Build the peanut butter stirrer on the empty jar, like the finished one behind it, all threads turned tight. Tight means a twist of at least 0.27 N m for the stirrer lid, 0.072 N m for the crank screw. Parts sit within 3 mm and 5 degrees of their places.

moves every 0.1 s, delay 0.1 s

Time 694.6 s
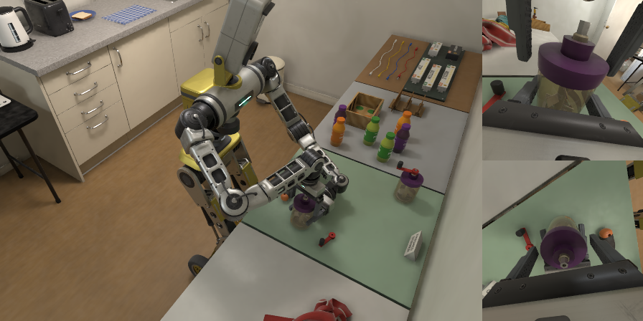C543 R552749456500600500434500575100e490707422 L547761453421518441440500580079e557735547

R501481499500497499500
R502472499501492499500
R504471497502483499460
R508477495503471497500e502476492
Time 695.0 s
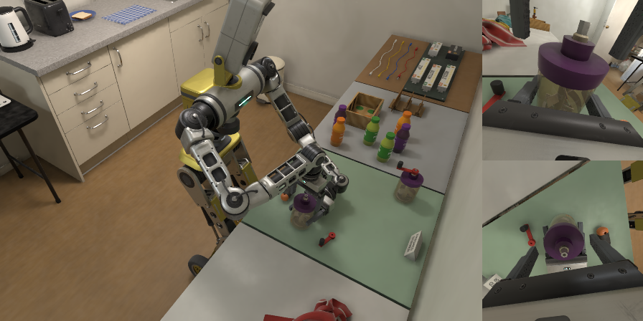C543 R552741456501600501430500571100e491704421 L547761453421518441440500580079e557735547

R510486493504462496500e498479491
R512493492504456494500
R512499492504453492500
R512500491503452491500
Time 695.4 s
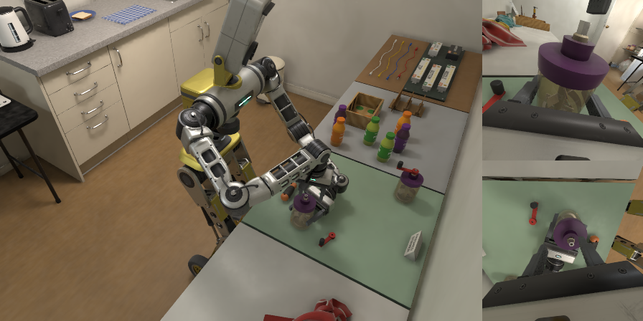C543 R556734453505600508403503524060e491696418 L547761453421518441440500580079e557735547

R513500491502452490500
R513500492502452489500
R512502492501453487500
R512504492500453486500
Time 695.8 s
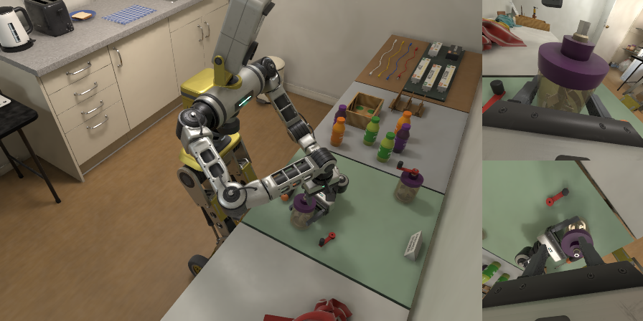C543 R562733449510598518413517454060e490695417 L547761453421518441440500580079e557735547

R512506491499453485500
R513507492499453484500
R512510491498454483500
R512514492497455482500
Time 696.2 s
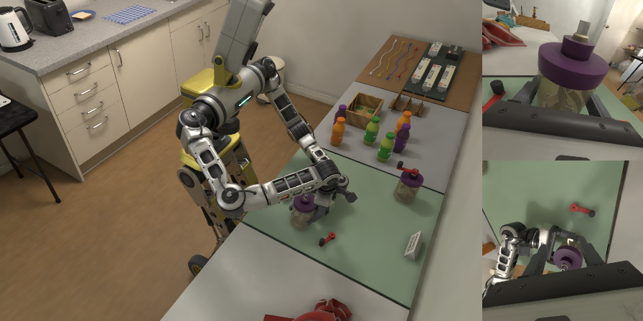C543 R568736445517594528479531407060e489697417 L547761453421518441440500580079e557735547

R513520491496455481500
R513526491496455479500
R512531492496457479500
R511534493495460479500
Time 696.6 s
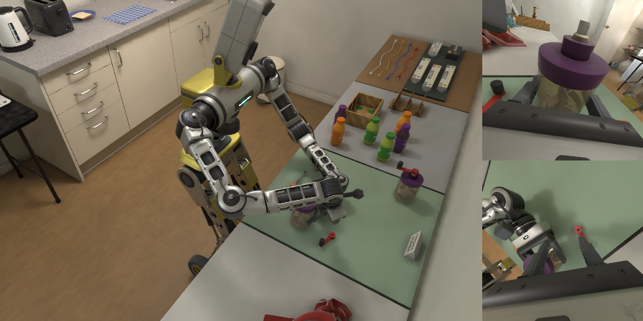C543 R573745441522591536542524413060e489701418 L547761453421518441440500580079e557735547

R509530494495467482500
R507522495496477487500
R504512497498486492500
R501505499499494497500
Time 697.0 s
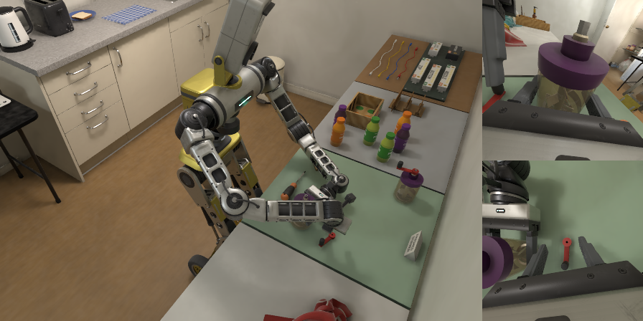C543 R577757439526587542582503443060e491706422 L547761453421518441440500580079e557735547

hold
hold
hold
hold
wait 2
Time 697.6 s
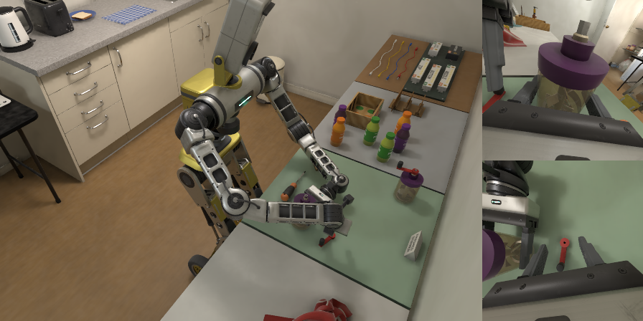C543 R577758438526587542585500447060e491707422 L547761453421518441440500580079e557735547

hold
R501505502
R503511504
R504518505
R504522505
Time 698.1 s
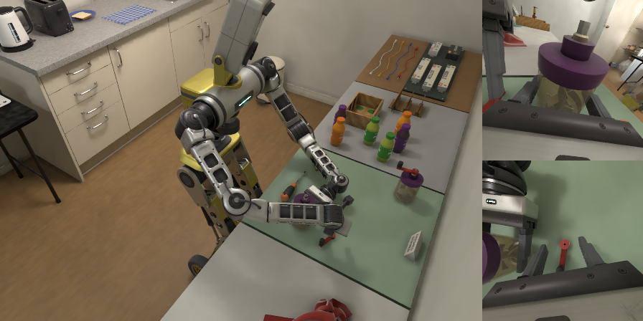C543 R578762440526587543585500448060e492708423 L547761453421518441440500580079e557735547

R502522504
R501520502
R501514501
R501508500
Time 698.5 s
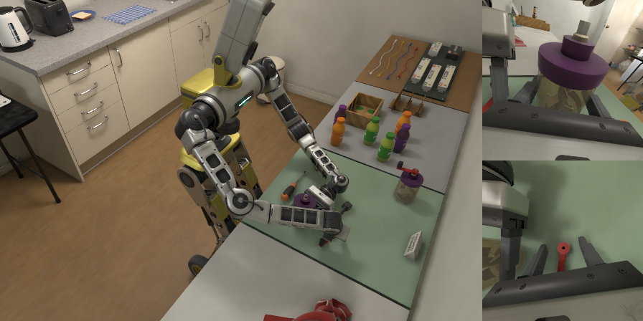C543 R579771441526587543585500447060e494712427 L547761453421518441440500580079e557735547

R500504500
hold
hold
R500499500500500500460
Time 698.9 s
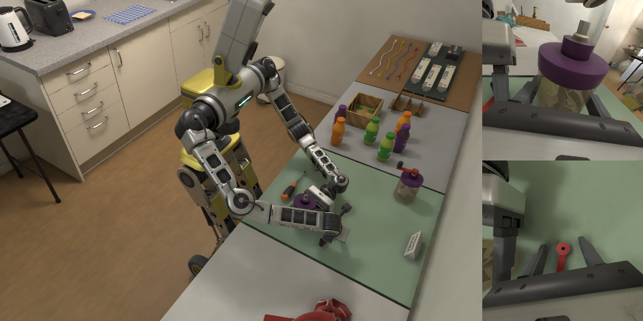C543 R579772441526587542585500447060e494712428 L547761453421518441440500580079e557735547

R500500500500500500460
R500500499500500500460
R500500499500500500478
hold
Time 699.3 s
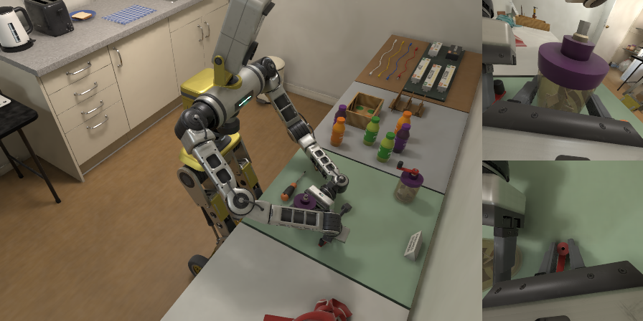C543 R579772441526587543585500448022e494712428 L547761453421518441440500580079e557735547

hold
R500493500
R500484501
R498471501500499500500
R495460501
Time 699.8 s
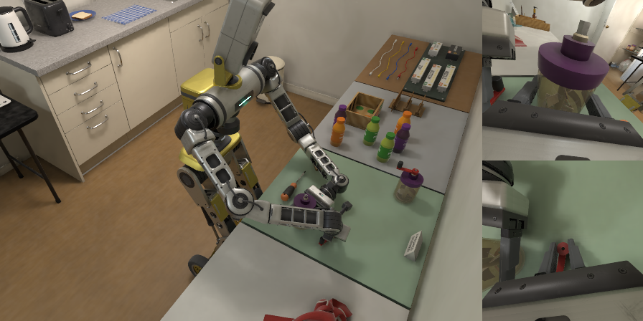C543 R579769441526587542585500447022e494711426 L547761453421518441440500580079e557735547

R491451503501498500500
R487447505501497500500
R479448507500495500500
R471453510500493500500
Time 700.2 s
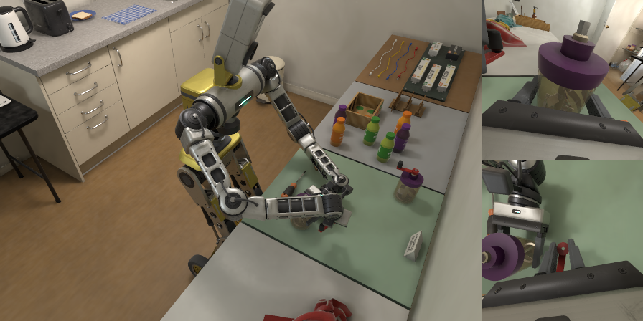C543 R574745443525586543587500451022e487702418 L547761453421518441440500580079e557735547

R463466512500492500500
R459479514501491501500
R465490512501492501500
R475498508501494501500
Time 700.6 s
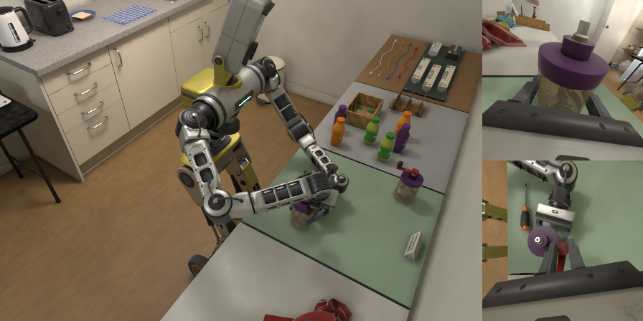C543 R560732447521587545592499460022e478699413 L547761453421518441440500580079e557735547

R487501504
hold
hold
hold
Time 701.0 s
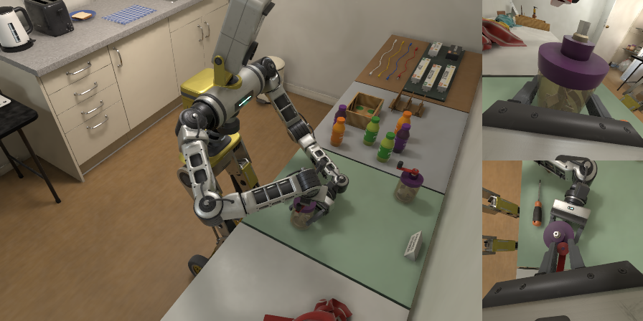C543 R553732450518586547594500465022e474699411 L547761453421518441440500580079e557735547

hold
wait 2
R500501505503499497500
R500502510506499494500
R499502514509499491500
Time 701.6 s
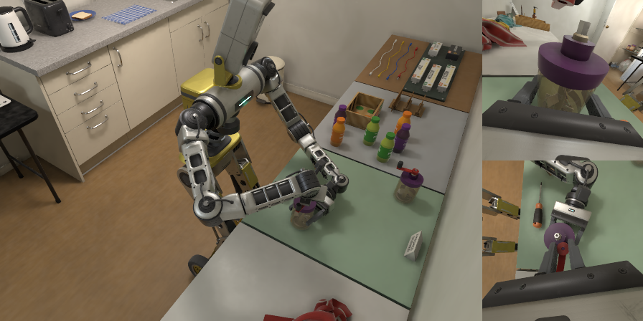C543 R553732451520584550594498466022e473700412 L547761453421518441440500580079e557735547

R499503516512499489500
R499504514510499491500
R499504509506499495500
R500504504503499498500
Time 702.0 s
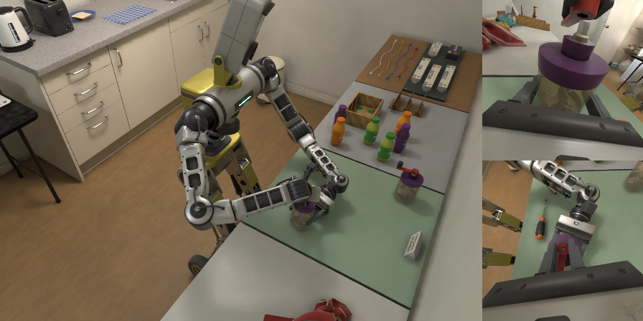C543 R552733457530573562594491466022e466705412 L547761453421518441440500580079e557735547

hold
R501502501
R502502502
R502502502
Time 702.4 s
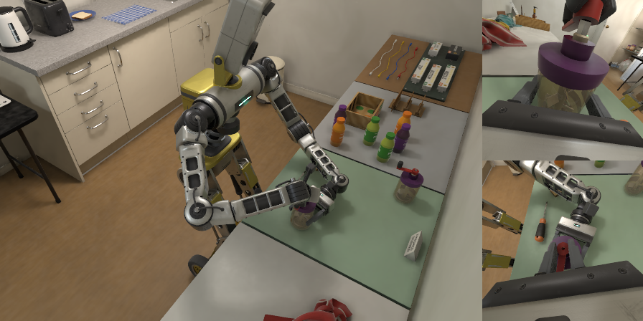C543 R553734458530571563594490467022e466707413 L547761453421518441440500580079e557735547

R502503502
R502503503
R502503503498501502500
R502504502494501505500
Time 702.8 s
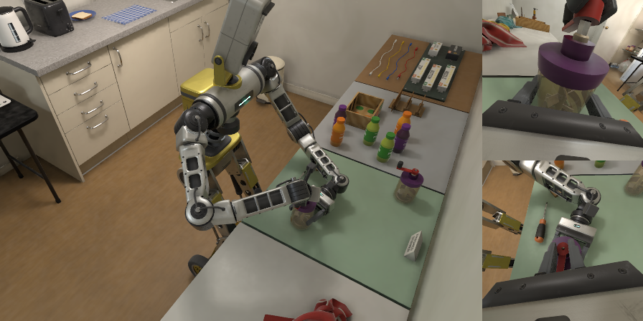C543 R553734459530572562594491466022e467706413 L547760453421517441440501580079e557735547

R501505501490500508500
R500504501488499510500
R500503500488500510500
R500501500492500507500
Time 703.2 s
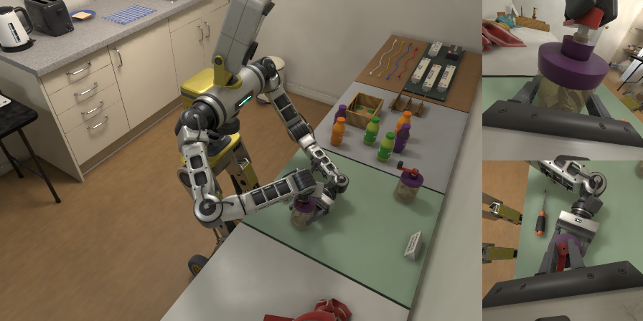C543 R553735459520584551595497468022e473704413 L547761453421517441440501580079e557735547

R500500499
R500500499500500500500
hold
hold
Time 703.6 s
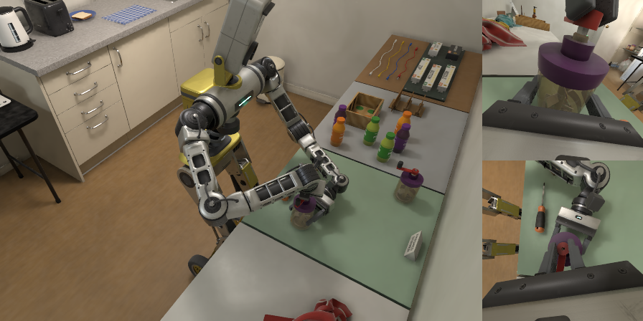C543 R553736459517587547595500468022e476702413 L547761453421518441440500580079e557735547

R500501500
R500502500
R500503500500501500500
R500504499
hold
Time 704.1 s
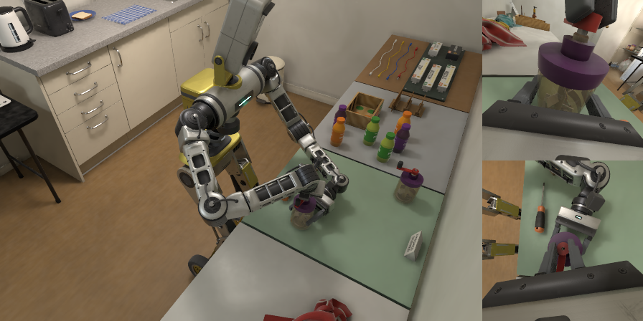C543 R553736459517587547594499467022e476702413 L547761453421518441440500580079e557735547

R500502500
R500502500
R500502500500500501520
hold
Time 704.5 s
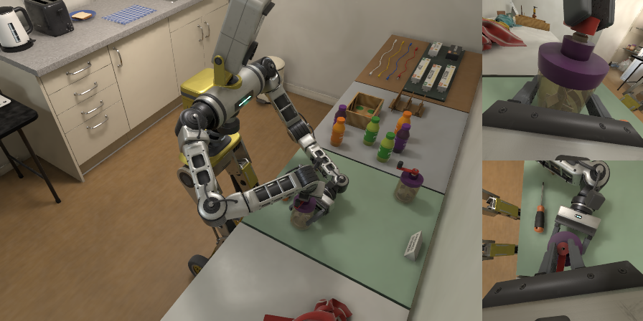C543 R553737459517586547594499467024e475702413 L547761453421518441440500580079e557735547

hold
hold
R500500500
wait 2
L500500500500500501531
hold
